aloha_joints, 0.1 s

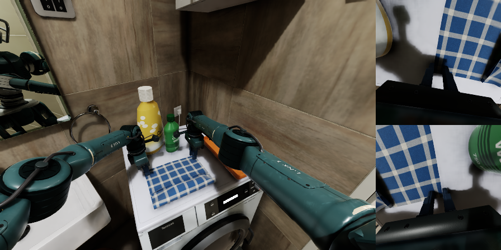R joints 77 5 -76 9 -103 80 -94, 647 -223 864, -1 4 -100, 99 13 0, 21. L joints 83 -8 -117 24 -62 68 -54, 614 6 865, 2 -15 -99, -99 -13 0, 22. Torso joints 418. Base. Camera 115 -27 1371, 82 -26 -50, -30 -95 0
[1.453, -0.140, -2.038, 0.423, -1.076, 1.191, -0.941, 0.20, 1.351, 0.079, -1.318, 0.160, -1.796, 1.396, -1.634, 0.19, 0.418, 0.000, 0.000, 0.000]

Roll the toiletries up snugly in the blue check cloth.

[1.449, -0.132, -2.043, 0.446, -1.080, 1.177, -0.926, 0.08, 1.302, 0.152, -1.213, 0.319, -1.911, 1.412, -1.561, 0.08, 0.421, 0.000, 0.000, 0.000]
